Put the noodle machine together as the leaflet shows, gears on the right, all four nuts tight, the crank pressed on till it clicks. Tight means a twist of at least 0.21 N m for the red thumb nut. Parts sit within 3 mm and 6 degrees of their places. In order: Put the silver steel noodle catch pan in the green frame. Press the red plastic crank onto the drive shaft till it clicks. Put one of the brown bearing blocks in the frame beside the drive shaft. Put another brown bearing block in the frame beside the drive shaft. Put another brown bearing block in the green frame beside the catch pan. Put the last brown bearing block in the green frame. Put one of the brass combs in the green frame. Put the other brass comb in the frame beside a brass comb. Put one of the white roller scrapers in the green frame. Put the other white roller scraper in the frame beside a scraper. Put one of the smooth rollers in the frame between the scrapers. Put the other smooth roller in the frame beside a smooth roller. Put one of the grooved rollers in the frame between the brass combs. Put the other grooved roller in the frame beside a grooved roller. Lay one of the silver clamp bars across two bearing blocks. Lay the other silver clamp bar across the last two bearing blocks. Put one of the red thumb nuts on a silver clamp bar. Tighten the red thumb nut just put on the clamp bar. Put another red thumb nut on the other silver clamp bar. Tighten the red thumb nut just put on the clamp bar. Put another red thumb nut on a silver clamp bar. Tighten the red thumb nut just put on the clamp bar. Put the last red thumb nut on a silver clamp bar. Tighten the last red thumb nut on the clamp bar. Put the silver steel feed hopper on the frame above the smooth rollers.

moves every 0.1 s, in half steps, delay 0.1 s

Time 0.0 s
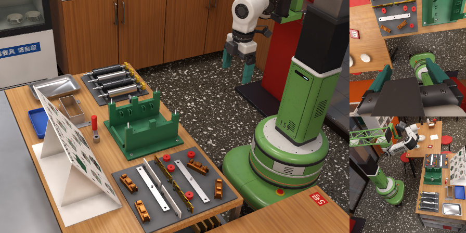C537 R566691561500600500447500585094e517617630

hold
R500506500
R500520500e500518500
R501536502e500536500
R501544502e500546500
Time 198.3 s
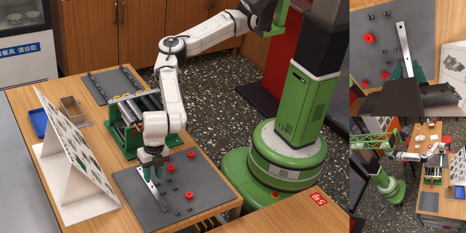C537 R502767513501600500412501452031e514694597

hold
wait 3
R501500502
hold
hold
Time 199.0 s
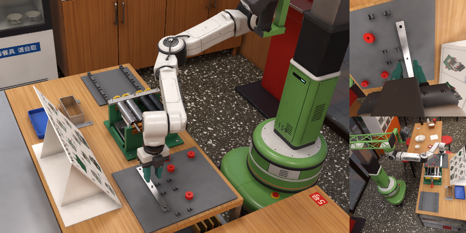C537 R502767513501600500412501452031e514694597

hold
R501498502500500500482
hold
hold
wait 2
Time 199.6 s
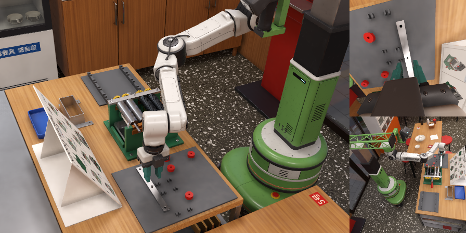C537 R502767513501600500412501452031e513694597

hold
R500500500
hold
R500506500
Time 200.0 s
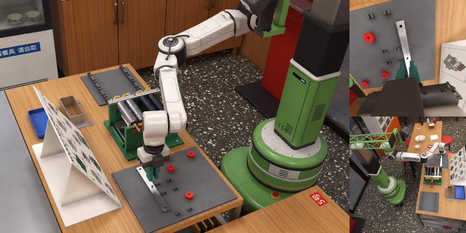C537 R502767513501600500412501452013e513694597

R501520502
R502534504
R502544504499500503500
R501544502
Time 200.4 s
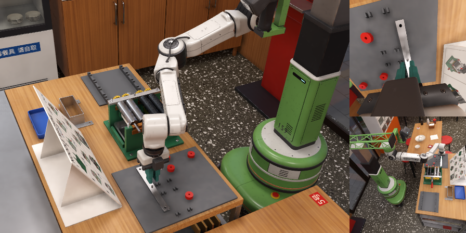C537 R502771514501600500412501452013e514696597

R500538500
R500524500
R500510500
hold
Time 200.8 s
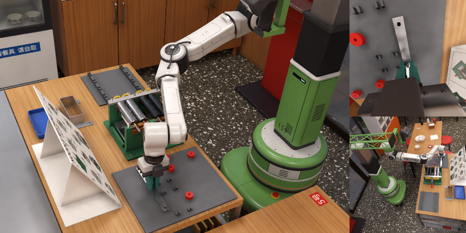C537 R502779514500600500412500452013e516700597

hold
R501500502500500500488
hold
hold
hold
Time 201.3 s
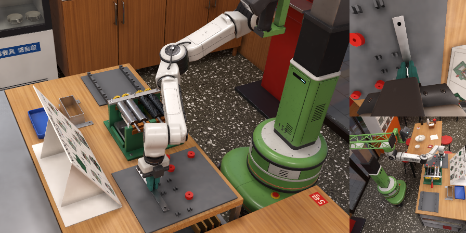C537 R502779514499600500412499452009e516701597

R500500500
hold
R500492500
R500476500e492482502
R500452500e486468503
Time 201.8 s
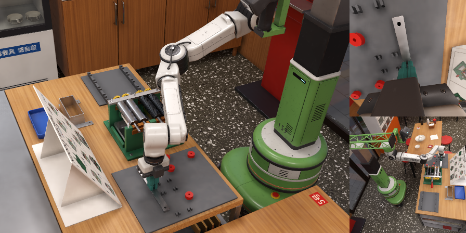C537 R502779514500600500412500452005e516701597

R498422501e480456510
R499398507499506498500e474450520
R499384521499516498500e468442530
R498384539502530499500e466444547
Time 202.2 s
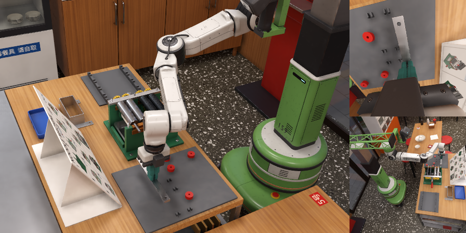C537 R502765514500600500411499454005e512692599

R496394563502548499500e461450565
R494414584502564499500e460462588
R494440602501576497500e462476601
R494464611501584497500e468490609
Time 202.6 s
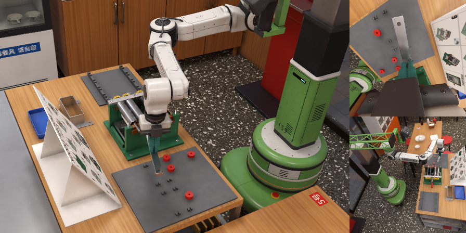C537 R501743527499600500401499484005e504682613

R493484614502588499500e476502611
R493496614502588499500e484510609
R495502613501586497500e491512610
R496504606501582497500e498514606
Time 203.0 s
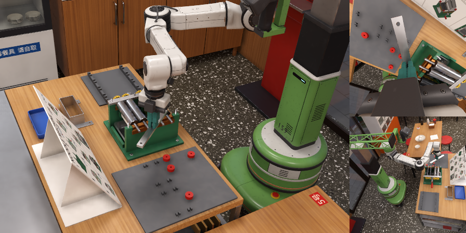C537 R500738550500600500410500544005e499681636

R496508592502572499500e504514590
R496512572502556499500e506514569
R498516548500536500500e507514548
R500516527500520500500e505512527
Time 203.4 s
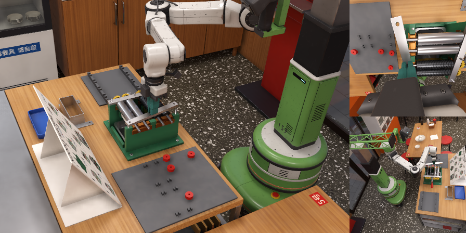C537 R499740569500600500444500583005e499684655

R499514512500510500500
R502508504
R500502500
R500500500
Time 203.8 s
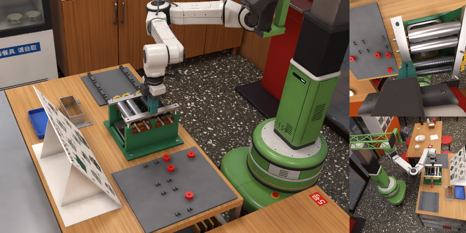C537 R499743573500600500452500588005e500686659

hold
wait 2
R500500500
R503504501500504500500
R503506501500506500500
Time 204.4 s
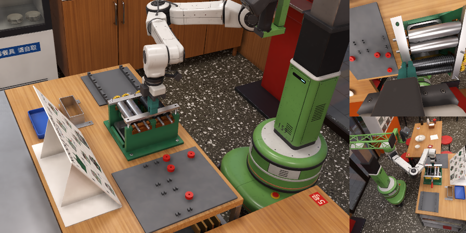C537 R499743573500600500452500588005e500687659

R502504499
R500502500
R502502499
R503500501
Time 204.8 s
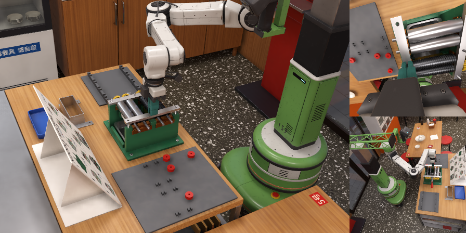C537 R499745573500600500454500589005e500687659

R504500503
R500500504
R496500502
R497502499
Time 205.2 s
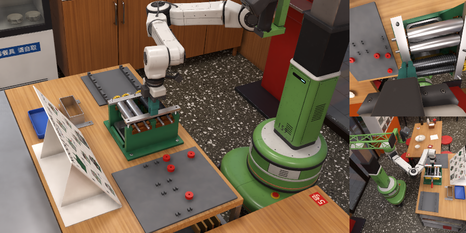C537 R500745573500600500454500589005e500688659

R498502496
R503500496
R506500499
R505502502
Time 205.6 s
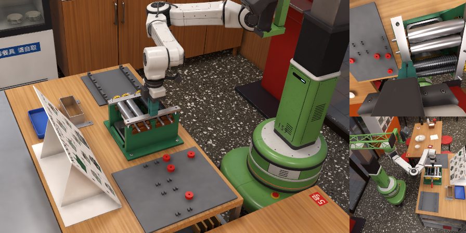C537 R499745572500600500454500589005e500688659

R501504502
R498508501
R498508501
R498508501
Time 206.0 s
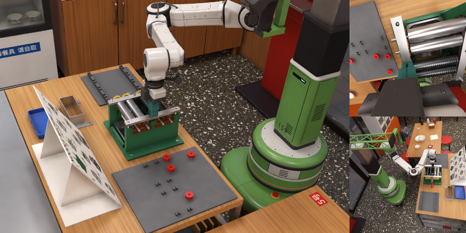C537 R500747573500600500454500589005e500689659

R501508502
R501508502
R500508500
R500508500
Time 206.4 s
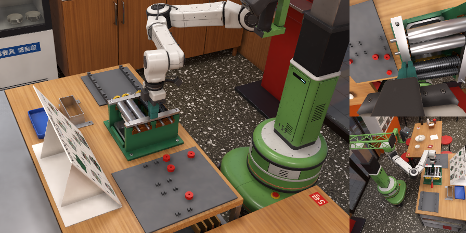C537 R500748573500600500454500589005e501690659

R500508500
R500506500
hold
hold
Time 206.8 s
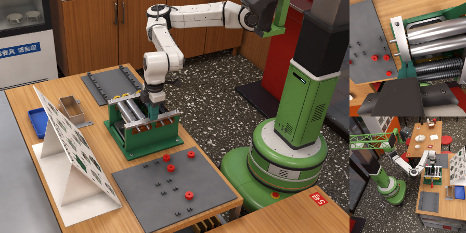C537 R499750573500600500454500589005e501691659

R500500500500500500537
hold
hold
hold
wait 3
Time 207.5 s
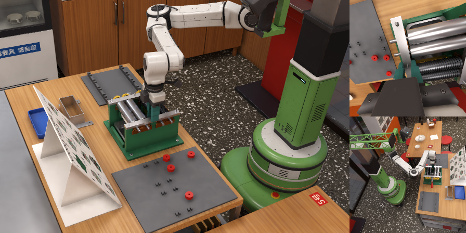C537 R499750573500600500454500589025e501691659

hold
hold
hold
R500492500
R500474500
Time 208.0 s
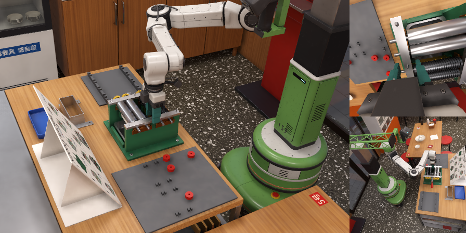C537 R499750573500600500454500589042e501691659

R506458490500496500500e494470492
R520450465500484500500e490464467
R534456435500470500500e489466434
R549474407500458500500
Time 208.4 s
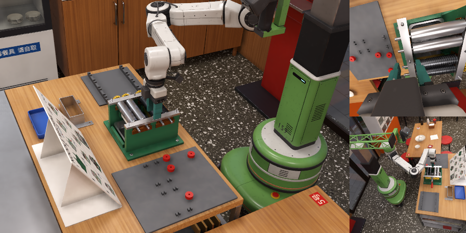C537 R500744571500600500452500588042e499686656

R560490388500450500500
R563498382500444500500
R563502382500444500500e518492376
R563506382498446501500e526492376
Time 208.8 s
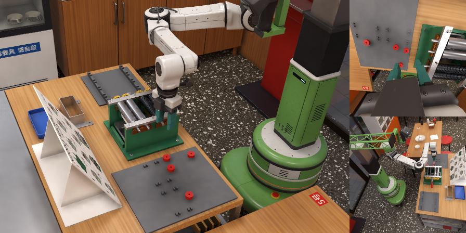C537 R512740548500600500423500564042e499684633

R561512383498446501500e535498381
R561526386500446500500e545506382
R557544392500450500500e553516392
R550568405498458501500e555532409
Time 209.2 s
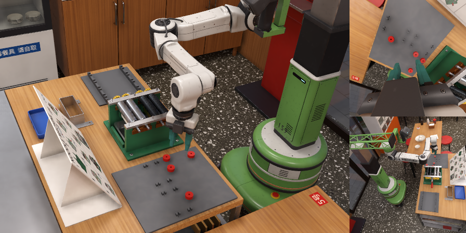C537 R525743523500600501404500530042e506683607

R537582427498466501500e550540432
R523588457498478501500e537544458
R509576478498490501500e524540481
R501560493e513534495
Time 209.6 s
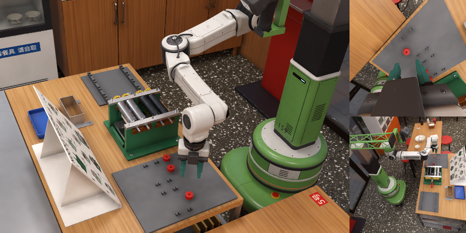C537 R533758507500600501400500505042e517690591

R502540499e506524504
R501522502e502512504
R500512500e500504504
R498504501
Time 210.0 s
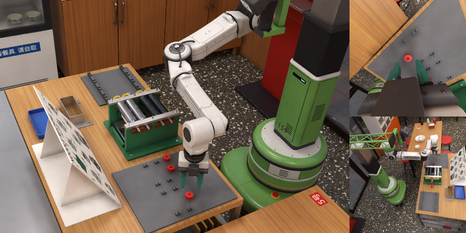C537 R534768506500600500400500503042e519696590

hold
hold
R500500500
hold
R500512500
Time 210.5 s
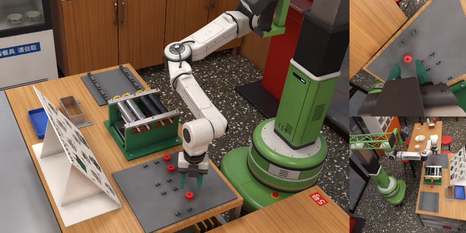C537 R534768506500600500400500504042e519696590

R498528501
R498542501500498500500
R500548500
R500544500
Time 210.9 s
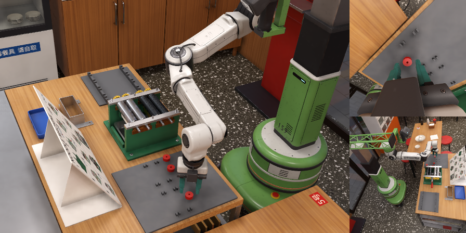C537 R533774506500600500400500503042e520699590

R500532500
R500518500
hold
hold
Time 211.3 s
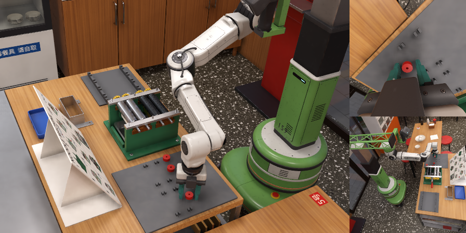C537 R533781506500600500400500503042e522703589

hold
R500498500500500500460
R500498500500500500460
R500500500500500500460
R501500502
hold
R500498500500500500466
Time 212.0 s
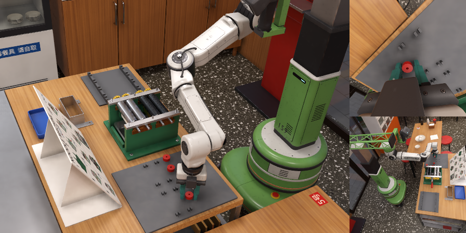C537 R533781506500600500400500503030e522703589

hold
hold
R500494500e496490502
R500478500e492480502
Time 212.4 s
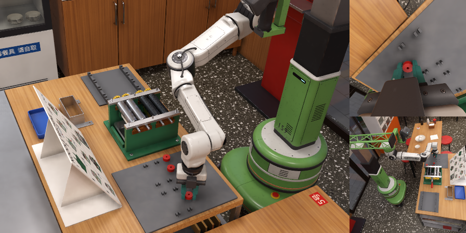C537 R533781506500600500400500503027e522703589

R498454501
R499424503
R494404510499494498500
R479392524500482500500e462440531
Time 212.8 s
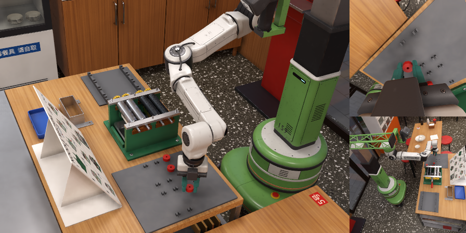C537 R533769507500600500400500502027e520698590

R465396541500468500500e455434543
R450408560500456500500
R439424574502444499500
R429442586502436499500
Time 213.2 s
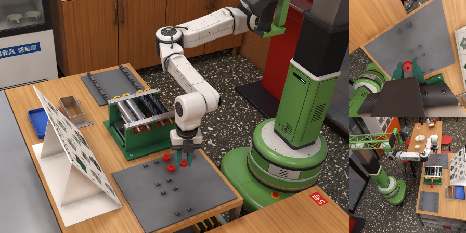C537 R525749516500600499403499477027e510686599

R425458590502432499500e459470591
R420472595500430500500e463476600
R420480595500428500500e471480596
R420490595501428502500e478488597
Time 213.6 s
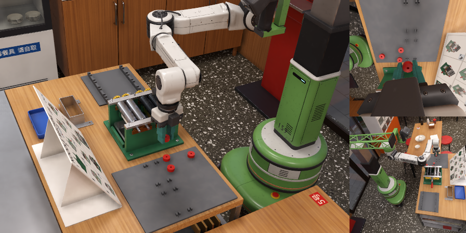C537 R509741536500600499426500433027e502679619

R420494595501428502500e484490596
R420496597500428500500e489492593
R420498597500426500500e495496590
R420498595500426500500e500496588
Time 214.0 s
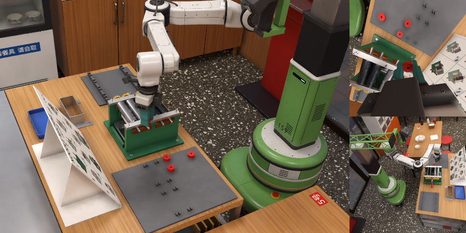C537 R495740553500600499463499407027e498677640

R420500595501428502500e503492581
R419502596501428502500e507490575
R420502595500428500500
R425502590500430500500
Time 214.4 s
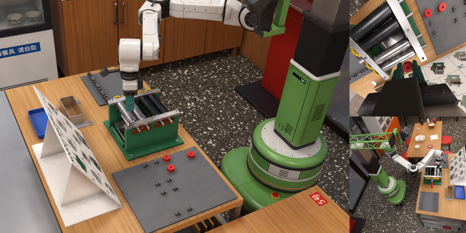C537 R478740573500600500515500401027e499676657

R431506585501436502500
R442504570501446502500
R456506554500458500500
R469508536500472500500e505500518
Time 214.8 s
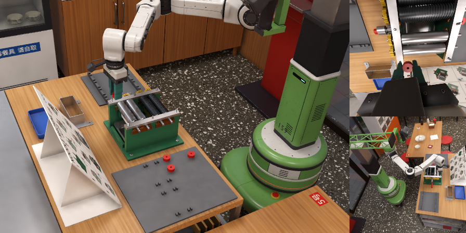C537 R462741592500600500560500420027e501677668

R481508521500482500500e502500508
R493508508e502502504
R499506503e501502502
Re501502502
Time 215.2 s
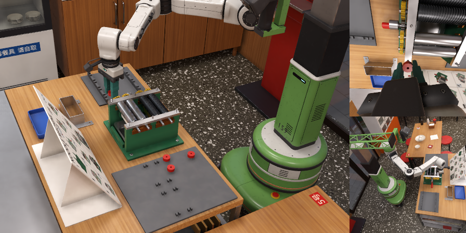C537 R459743596501600500569499428027e502677671

R500502500
hold
hold
hold
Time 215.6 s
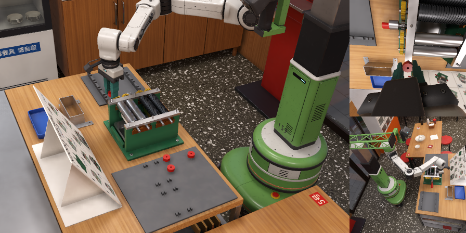C537 R459743596501600500569499427027e502677671

hold
R499500498499500503500
R498502496
R498506496
R501508497
R502508499
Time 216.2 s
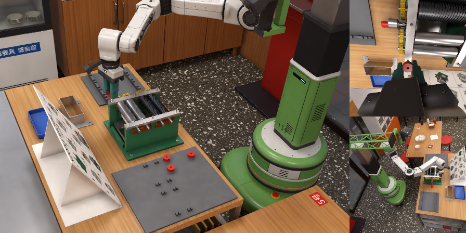C537 R458744596499600499569500427027e502678671

R500508500
R500510500
R500510500
R500508500
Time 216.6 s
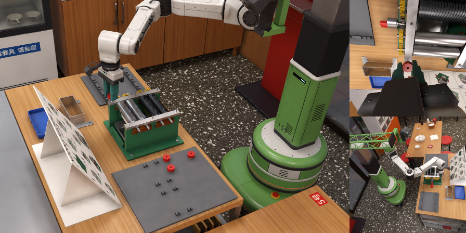C537 R458746596500600499569500427027e502679670

R500508500
R500510500
R500510500
R500506500
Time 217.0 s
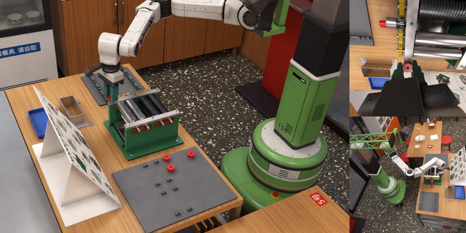C537 R458748596500600499569500427027e502680670

hold
hold
R500500500
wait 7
R500500500500546500504
R500500500500592500500
R500502500500612500500e500506500
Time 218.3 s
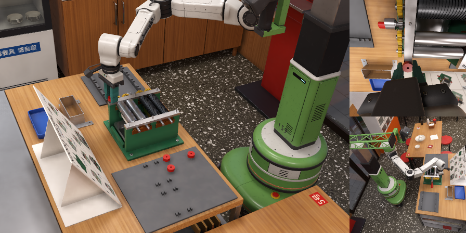C537 R459749596500600500560500420027e502681670

R500502500500614500500
R500502500500614500500
R500502500500614500500e503510501
R500502500500614500500
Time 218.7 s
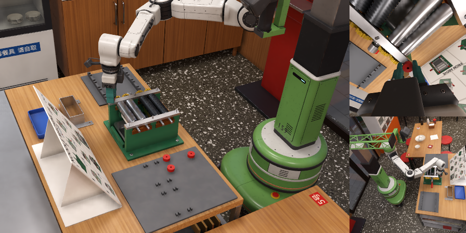C537 R459749596499600500482500402027e502684670

R500502500500614500500
R502502499497614499500e503518501
R503502501497614499500
R503502501498614501500e503516501
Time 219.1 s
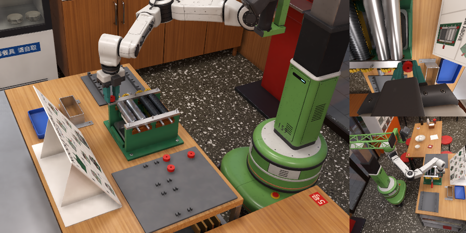C537 R459749596499600500415499447027e502686670

R503502501500616500500
R502502499499616498500e502512499
R502502499499614498500
R502502499499614498500
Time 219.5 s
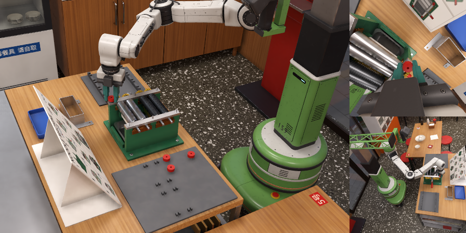C537 R459749596499600500404499527027e503689670

R502502499497614499500e504520498
R502502499497614499500
R502502499499614498500
R502502499499614498500e504522495
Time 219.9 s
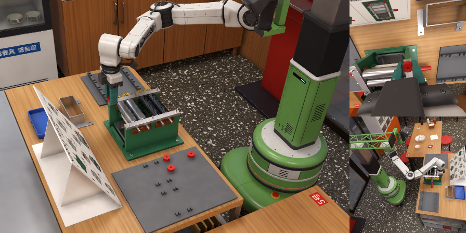C537 R459749596499600500446500584027e504693670

R502502499497614499500
R501502497498614501500e504522495
R501502497497614499500
R501502497497614499500e505524493
